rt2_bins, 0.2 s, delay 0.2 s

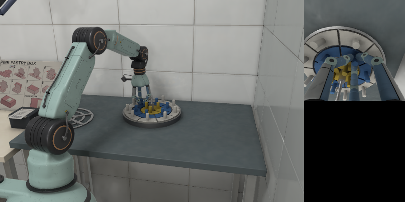R 533 -164 53, 1 -2 -100, 81 -59 1, 9, tips 0 -11 146, 11 6 146, -12 7 146. Base. Camera -777 -526 600, 90 21 -37, 22 -98 -2

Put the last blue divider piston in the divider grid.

0 128 128 129 128 128 128 235 128 120 131 139 133 134 116 133 134 128 128 128
